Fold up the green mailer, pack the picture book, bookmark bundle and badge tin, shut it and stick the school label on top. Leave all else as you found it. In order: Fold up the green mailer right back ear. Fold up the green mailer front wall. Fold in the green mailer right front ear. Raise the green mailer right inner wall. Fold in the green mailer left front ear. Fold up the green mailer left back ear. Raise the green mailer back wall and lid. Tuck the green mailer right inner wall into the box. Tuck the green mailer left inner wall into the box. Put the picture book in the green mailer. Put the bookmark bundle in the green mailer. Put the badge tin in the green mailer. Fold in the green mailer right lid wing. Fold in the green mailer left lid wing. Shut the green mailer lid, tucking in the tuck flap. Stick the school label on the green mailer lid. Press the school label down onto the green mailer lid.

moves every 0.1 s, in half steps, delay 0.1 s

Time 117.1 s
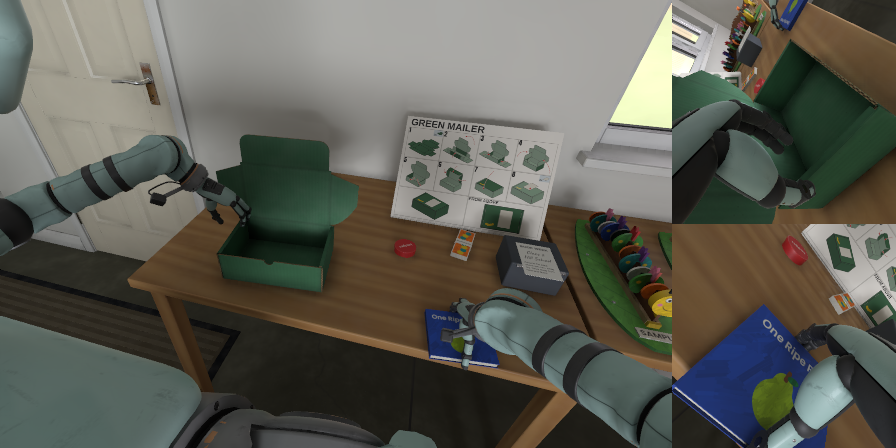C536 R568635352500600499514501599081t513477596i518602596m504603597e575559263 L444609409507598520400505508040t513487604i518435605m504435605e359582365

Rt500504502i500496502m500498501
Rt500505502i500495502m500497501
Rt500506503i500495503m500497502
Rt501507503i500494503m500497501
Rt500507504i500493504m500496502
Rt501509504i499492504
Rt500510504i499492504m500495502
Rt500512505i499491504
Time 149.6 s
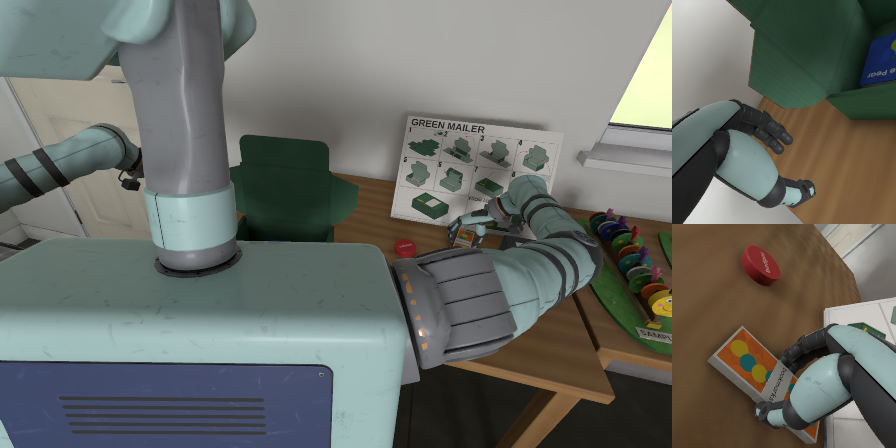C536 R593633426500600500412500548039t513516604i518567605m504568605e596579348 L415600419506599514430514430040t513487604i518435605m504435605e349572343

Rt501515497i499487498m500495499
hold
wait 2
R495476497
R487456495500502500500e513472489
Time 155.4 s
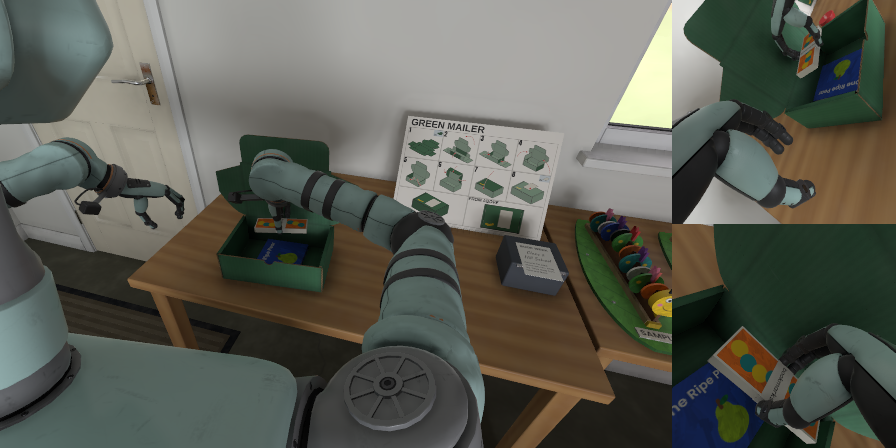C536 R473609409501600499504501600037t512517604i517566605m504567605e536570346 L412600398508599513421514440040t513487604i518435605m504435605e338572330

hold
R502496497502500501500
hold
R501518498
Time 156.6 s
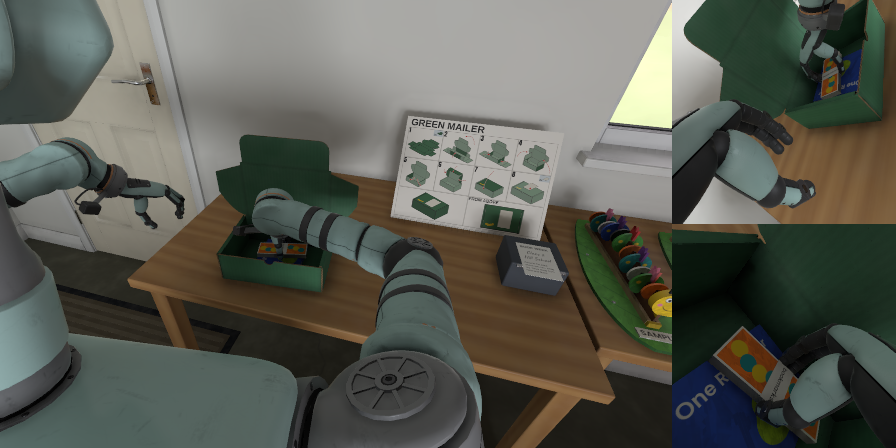C536 R472629409500600500504500600038t512517604i517566605m504567605e534582344 L413600398508599513421514440040t513487604i518435605m504435605e337572330

Rt500499500i500502500m500502500
Rt500498500i500502500m500503500
Ri500502500
Rm500501500
Rt500497500i500499500m500499500
Rt500494500i500502500m500501500
hold
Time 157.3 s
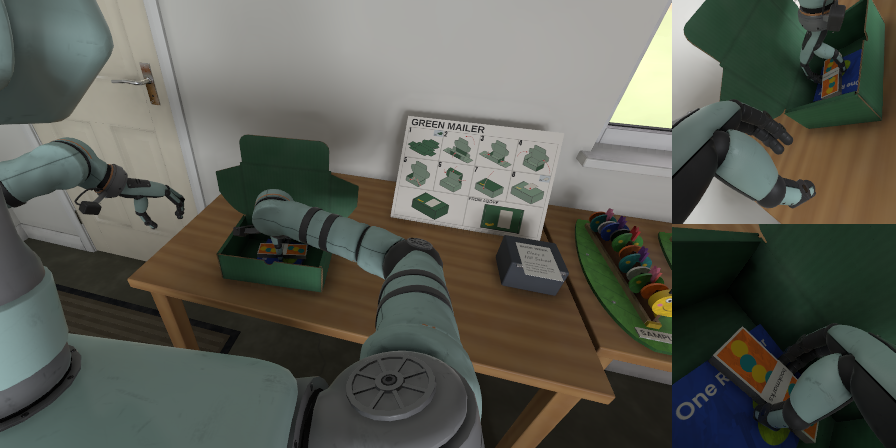C536 R472629409500600500504500600044t512513605i517569606m504570605e534582344 L413600398508599513421514440040t513487604i518435605m504435605e337572330

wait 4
Rt501499500
hold
hold
hold
R503466499
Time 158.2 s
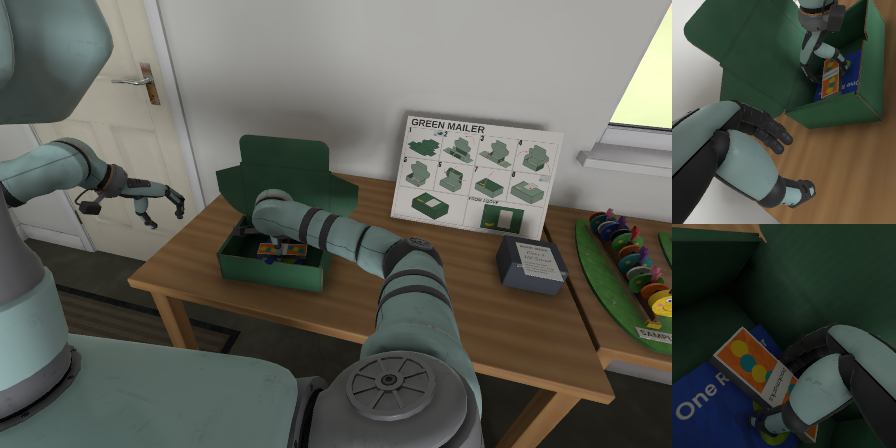C536 R472629409500600500504500600051t513507605i518571606m503571605e534582344 L413600398508599513421514440040t513487604i518435605m504435605e337572330

R504432498
R506414494
R518412489t500498500i500502500m500502500e518452505
R543432476500504500500e542462494
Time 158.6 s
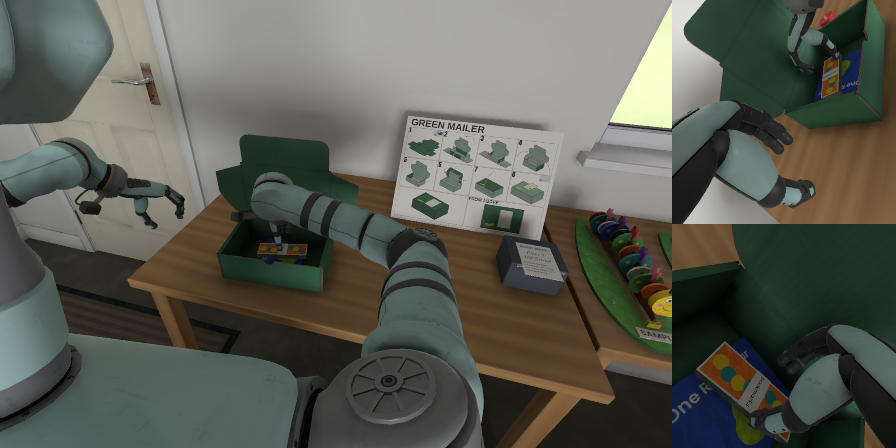C536 R473617409500600500504500600051t513507605i518571606m503571605e536576345 L413600398508599513421514440040t513487604i518435605m504435605e337572330

R567456463t500497500i500503500m500503500e565478479
R584474454498504499500t500497500i500503500m500503500
R593484450497506501500t500497500i500503500m500503500
R595486446499508502500t500497500i500503500m500503500
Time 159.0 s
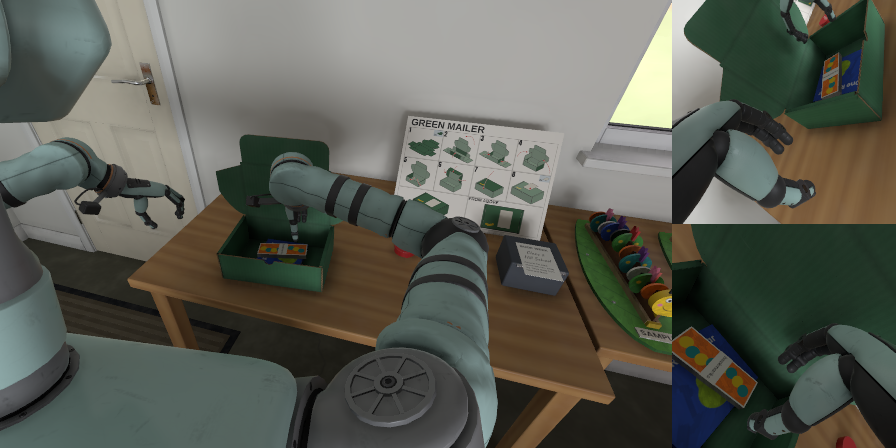C536 R486606402500600501507499600057t513505605i518574606m503574605e550569341 L413600398508599513421514440040t513487604i518435605m504435605e338572330

R596486449498506499500t500497500i500503500m500503500
R595490455498506499500t500496500i500503500m500503500
R592494465498506499500i500503500m500503500
R588498479498506499500t500497500i500503500m500503500
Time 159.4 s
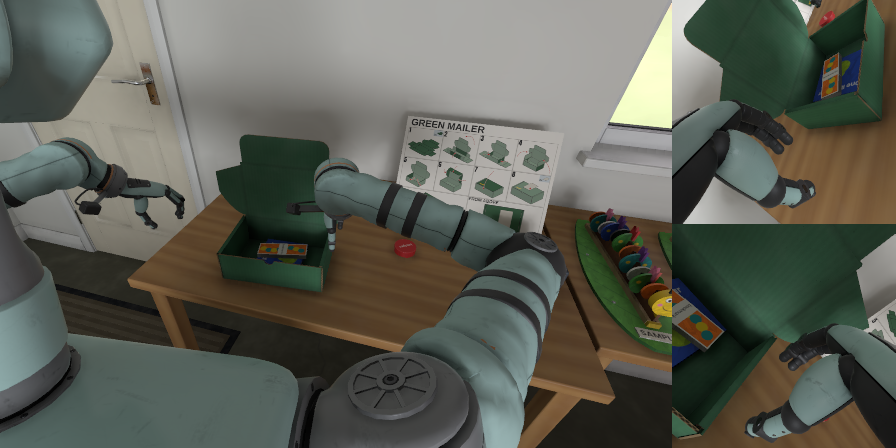C536 R507604392500600501511499599064t513501605i518578606m503578605e568567328 L413600398508599513421514440040t513487604i518435605m504435605e337572330

R583504497498506499500t500497500i500503500m500503500
R579510515500508500500m500503500
R574516531500508500500t500497500i500502500m500503500
R571524550500506500500i500502500
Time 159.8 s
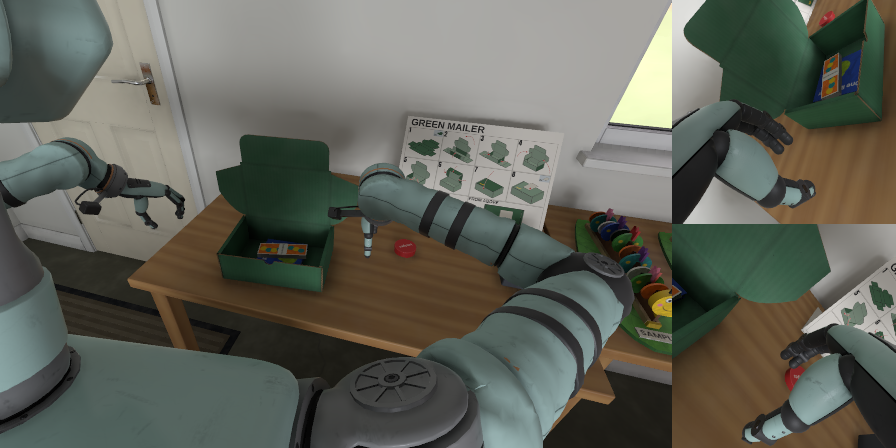C536 R525605391500600500516500599072t513497605i518582606m503581605e578565317 L413600398508599513421514440040t513487604i518435605m504435605e338572330

R567528564500506500500t500498500i500502500m500502500
R565532572501506498500
R564532573501508498500t500498500i500502500m500502500
R561532574503508499500m500502500
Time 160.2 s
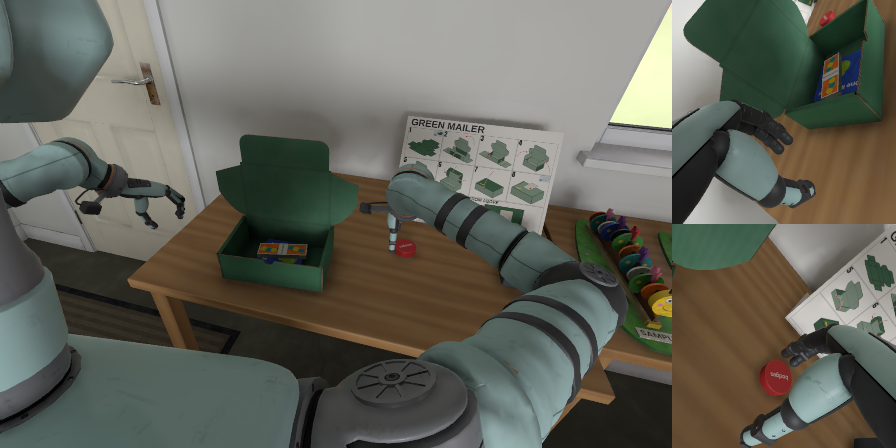C536 R542613407500600499522501598077t513494605i518584606m503584605e575570320 L413600398508599513421514440040t513487604i518435605m504435605e338572330

R557530569503506499500
R536518541
R511504513
hold
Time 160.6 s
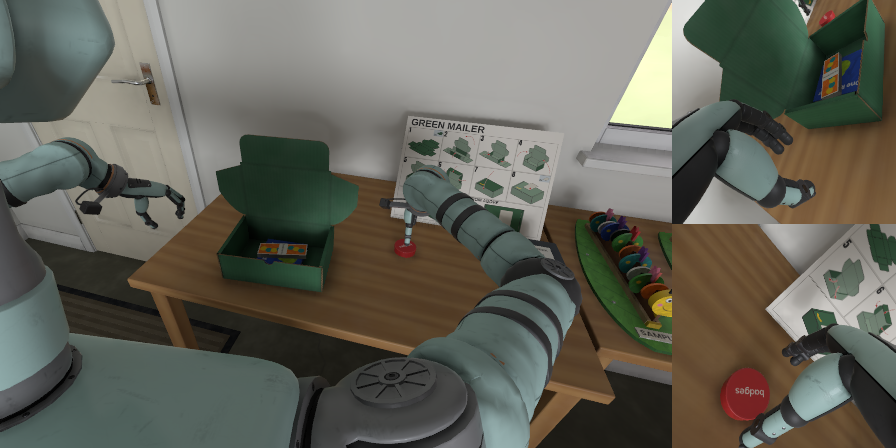C536 R552618418499600499525501597080t512493604i518586605m503585605e570573325 L413600398508599513421514440040t513487604i518435605m504435605e338572330

hold
hold
hold
hold
R498496499
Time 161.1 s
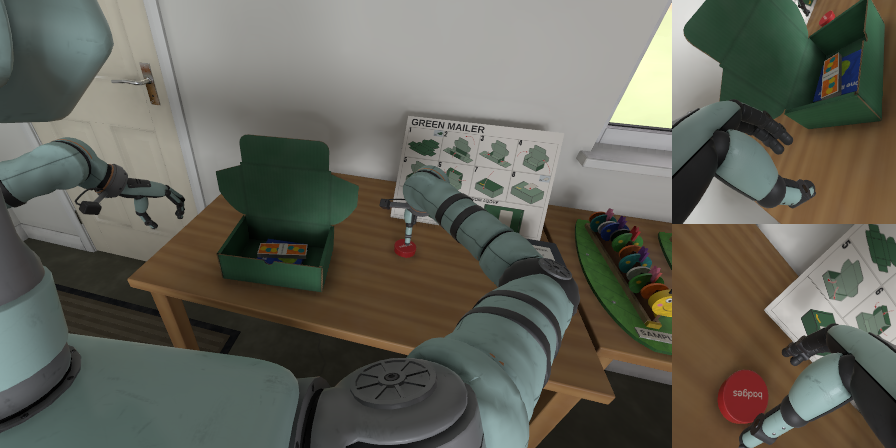C536 R552618419500600500525500597080t512493604i518586605m503585605e570573325 L413600398508599513421514440040t513487604i518435605m504435605e338572330

hold
hold
hold
R500524500
R501550503
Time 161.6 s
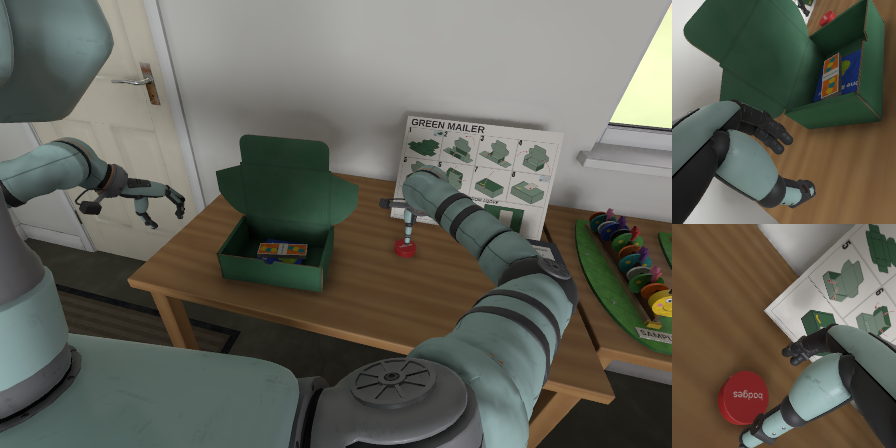C536 R552618419500600500525500597080t512493604i518586605m503585605e570573325 L413600398508599513421514440040t513487604i518435605m504435605e338572330

R501550503
R502540501
R500534500
R499524497
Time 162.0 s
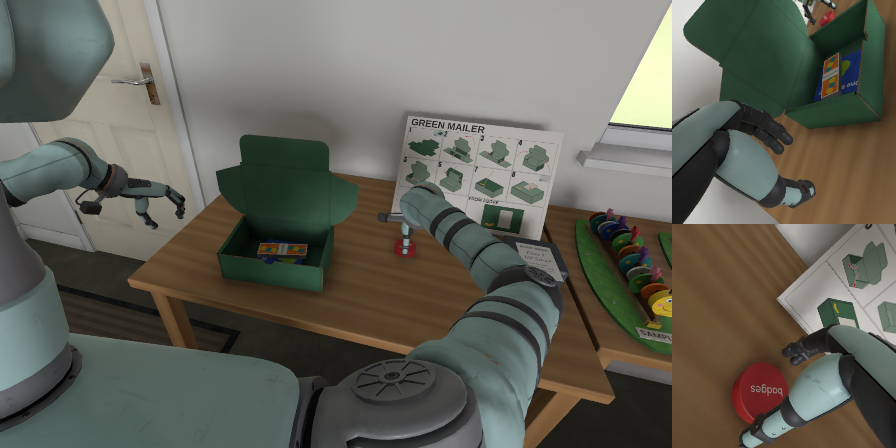C536 R552629420500600500525500597080t512493604i518586605m503585605e567579326 L413600398508599513421514440040t513487604i518435605m504435605e338572330

R499512497
hold
hold
R499496497t500502500i500499500m500498500
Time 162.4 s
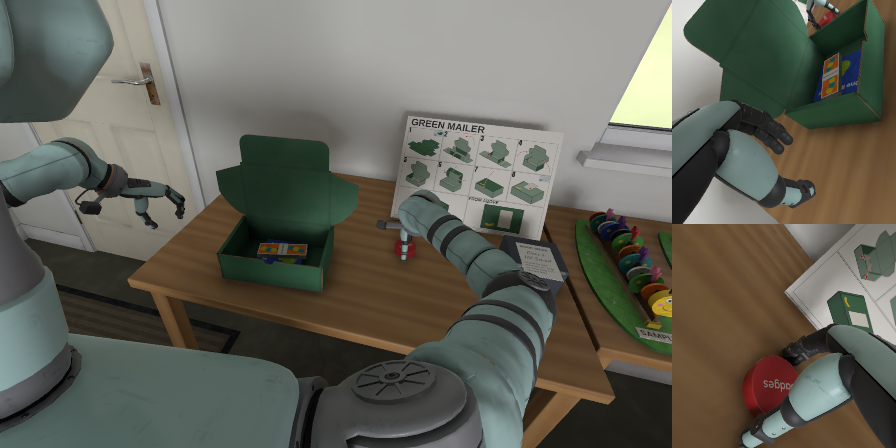C536 R552633420500600500525500597079t513494604i518585606m503585605e567580326 L413600398508599513421514440040t513487604i518435605m504435605e338572330

Rt500503501i499500500m500499500
Rt500508502i500497501m500497500
Rt500501500i500499500m500499500
Rt500505501i500496501m500498500
Rt500497499i500502499m500498500
Rt500500499i500501499
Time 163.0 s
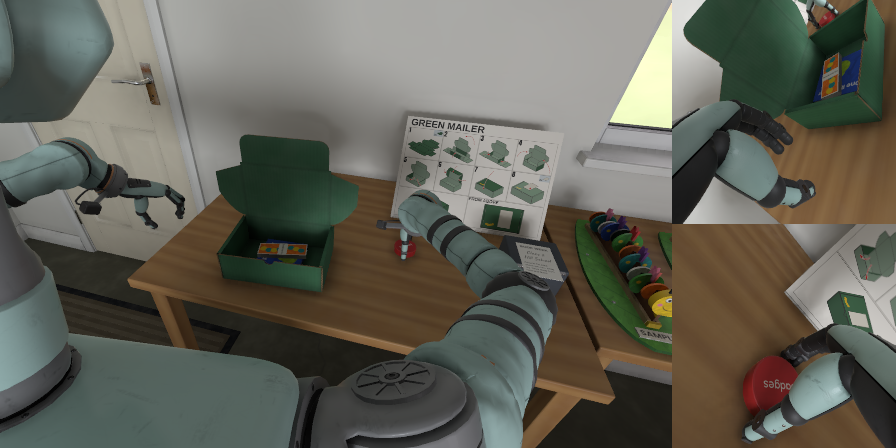C536 R552633420500600500525500597072t513498606i518581607m503583605e567580326 L413600398508599513421514440040t513487604i518435605m504435605e338572330

Rt500499499i500502499
hold
Ri500503498
Ri500503498
Rt500502500i500507498m500499500
Rt500509501i500502499m500497500
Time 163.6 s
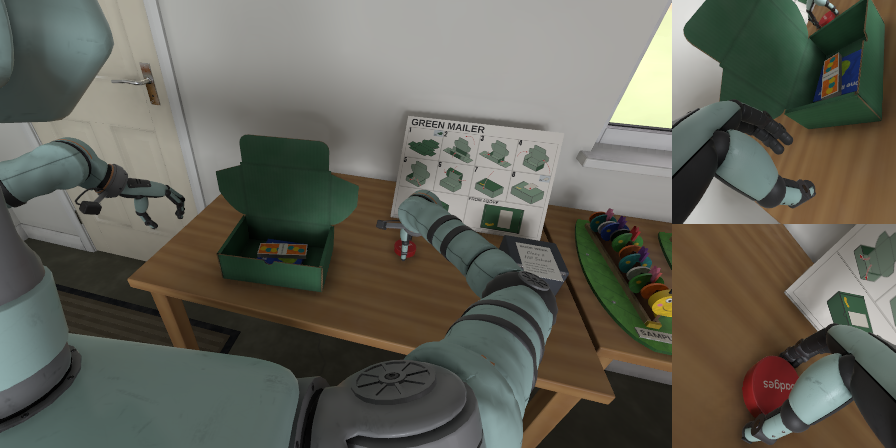C536 R552633420500600500525500597070t513498605i517580607m503581605e567580326 L413600398508599513421514440040t513487604i518435605m504435605e338572330

Rt500515501i500497501m500494500
hold
Rt500511500i500496501m500495500
Rt501509499i500494500m500496500
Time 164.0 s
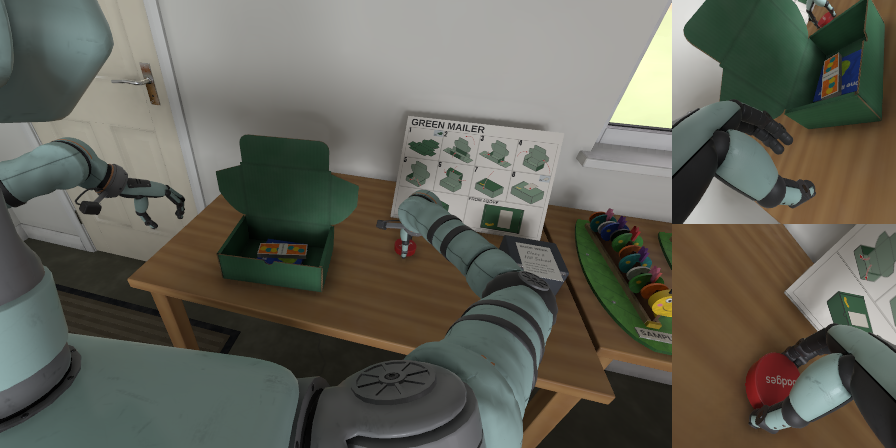C536 R552633420500600500525500597056t513509606i517578607m503576605e567580326 L413600398508599513421514440040t513487604i518435605m504435605e338572330

Rt501509499i500493500m500495500
Rt501510499i500493500
Rt501512498i500494499
Rt501514498
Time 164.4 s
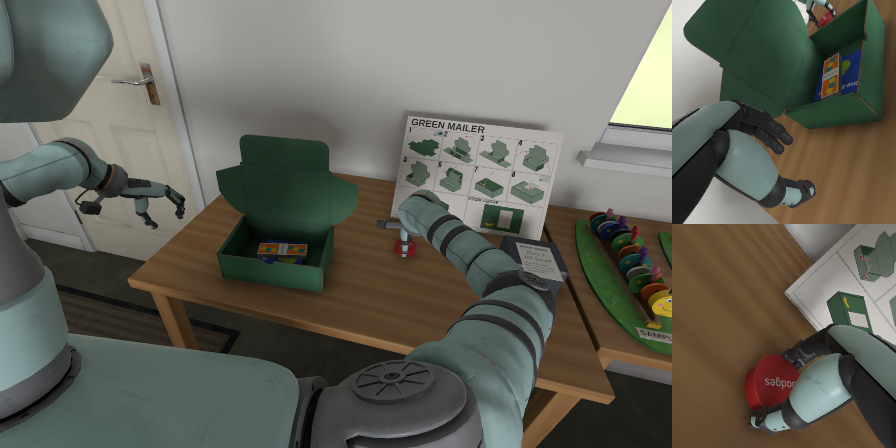C536 R552633420500600500525500597053t513509605i517575608m503573605e567580326 L413600398508599513421514440040t513487604i518435605m504435605e338572330

hold
Rt500514498i500492499m500492499
Ri500490499m500490499
hold
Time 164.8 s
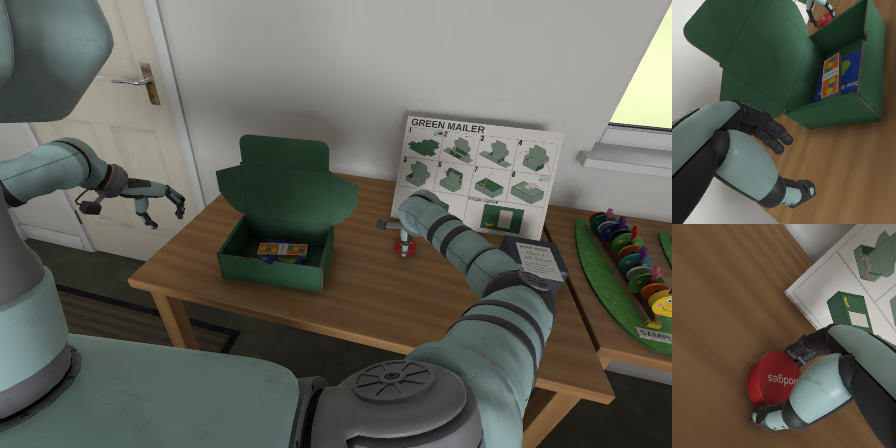C536 R552633420500600500525500597051t513511605i517575606m503574605e567580326 L413600398508599513421514440040t513487604i518435605m504435605e338572330

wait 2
Rt500516498i500493500
hold
R500496496
hold
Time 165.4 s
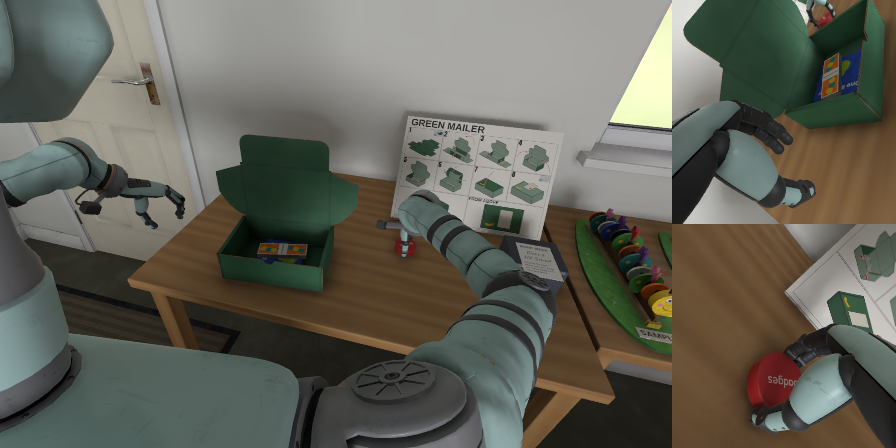C536 R552633420500600500525500597051t513510605i518574606m503573605e567580326 L413600398508599513421514440040t513487604i518435605m504435605e338572330

hold
hold
R499474495
R494452490500496500500
R480448475500484500500
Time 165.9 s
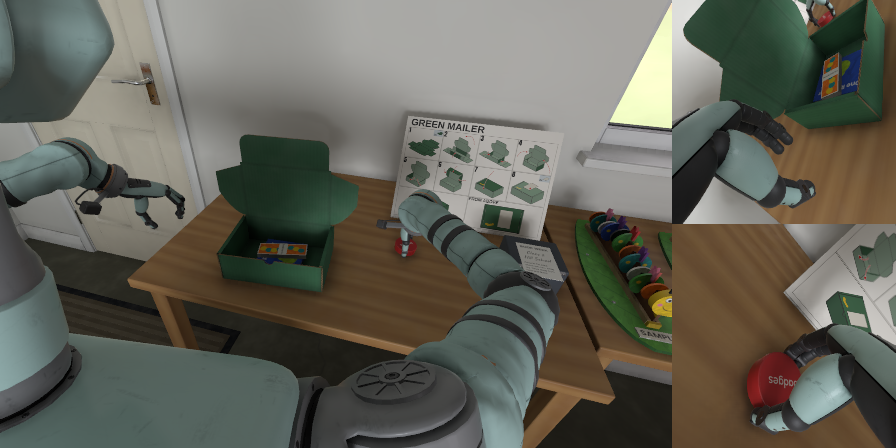C536 R552629419500600500525500597051t513510605i518574606m503573605e568578325 L413600398508599513421514440040t513487604i518435605m504435605e338572330

R466452458500474500500e532474477
R459456447500468500500
R455458442500464500500
R455458442499464502500
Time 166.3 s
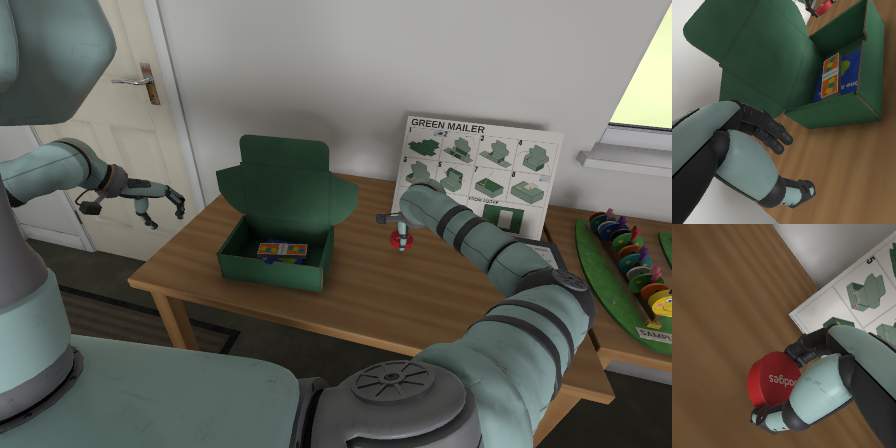C536 R544620410501600501505499600051t513510605i518574606m503573605e576573318 L413600398508599513421514440040t513487604i518435605m504435605e337572330

R455460442499464502500
R455460442499462502500
R454460444499464502500
R453462445497464501500
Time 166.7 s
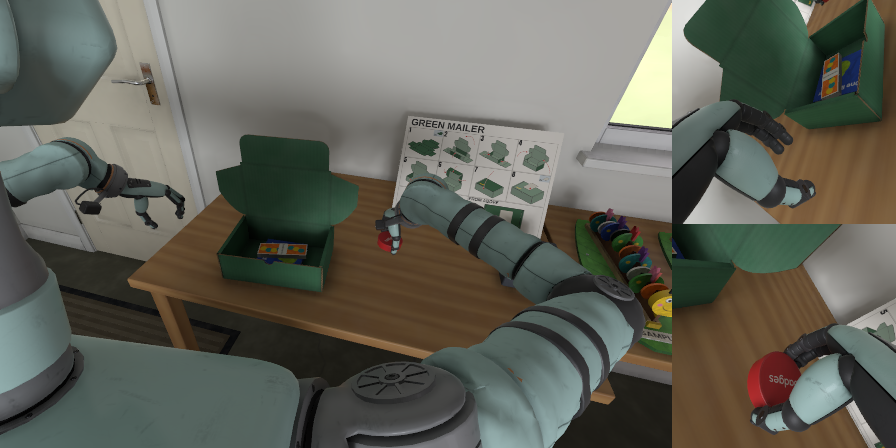C536 R536613399501600501480499598051t513510605i518574606m503573605e580569313 L413600398508599513421514440040t513487604i518435605m504435605e337572330

R451464449497464501500
R448468459499464502500
R444474468499462502500
R437482480499462502500
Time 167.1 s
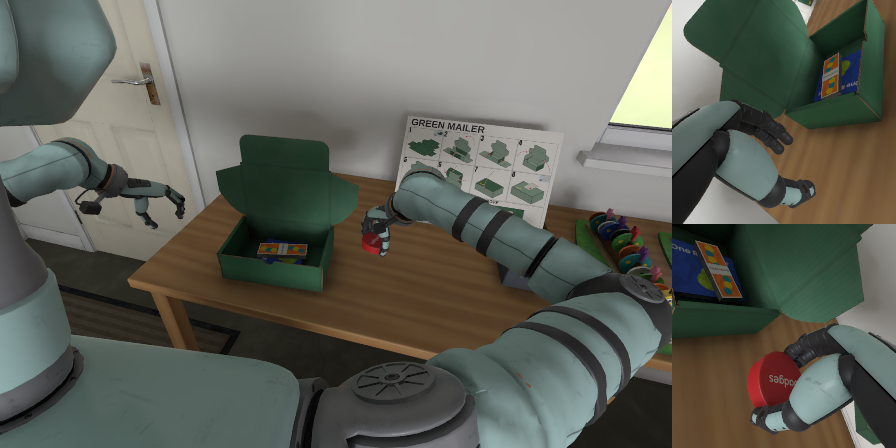C536 R525606389501600500455500589051t513510605i518574606m503573605e582566310 L413600398508599513421514440040t513487604i518435605m504435605e337572330

R433490489500464500500
R429496499500464500500
R427500507499464502500
R425504515499466502500
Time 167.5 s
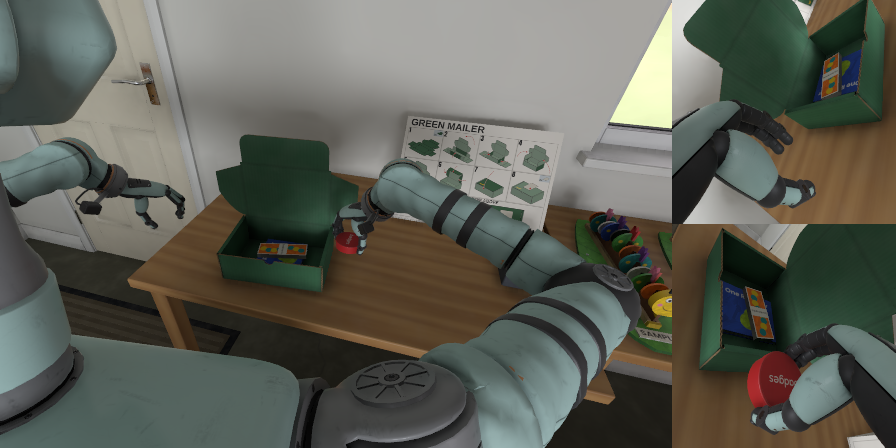C536 R510604386501600500432500573051t513510605i518574606m503573605e577568317 L413600398508599513421514440040t513487604i518435605m504435605e338572330

R423506518500466500500
R423506518502464501500
R423506518502464501500i499492500m502492498
R425508519500466500500
